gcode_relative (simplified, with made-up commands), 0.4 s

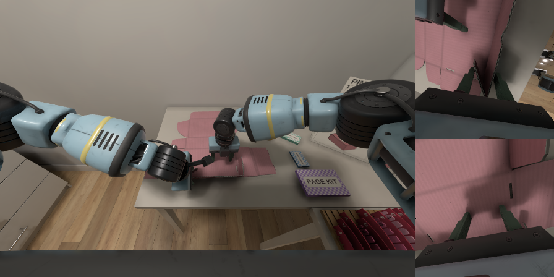R 524 -61 15, 0 0 -100, 4 -100 0, 64. L 428 62 47, 34 -15 -93, -94 -3 -34, 44. Base. Head 0 48. Camera 187 -1 517, 67 0 -74, 0 -100 0

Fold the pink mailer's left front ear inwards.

T1 G91 G1 X0.0 Y0.0 Z0.0 A0.0 B0.0 C0.0 S63.9
T2 G91 G1 X2.0 Y46.3 Z3.3 A0.0 B0.5 C0.5 S17.6
